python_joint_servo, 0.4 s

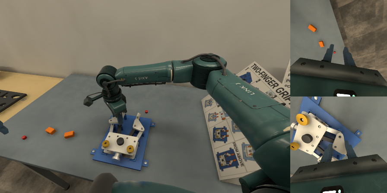R joints 89 14 -96 86 -90 84 -38, 466 -7 75, 0 0 -100, 94 35 0, 38. L joints 97 69 -89 105 -85 97 -115, 430 349 171, 0 0 -100, -48 88 0, 31. Torso joints 347. Base. Head -17 40. Camera 111 -25 484, 73 -22 -65, -29 -96 0
right.servo_j([1.560, 0.244, -1.680, 1.502, -1.572, 1.458, -0.670])
right.gripper.move(0.038)
left.servo_j([1.697, 1.201, -1.545, 1.834, -1.487, 1.697, -2.006])
left.gripper.move(0.031)
torso.move(0.347)
base.move(0.000, 0.000, 0.000)
head.move(-0.294, 0.701)

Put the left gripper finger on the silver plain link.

right.servo_j([1.545, 0.242, -1.690, 1.497, -1.585, 1.443, -0.671])
right.gripper.move(0.028)
head.move(-0.291, 0.701)
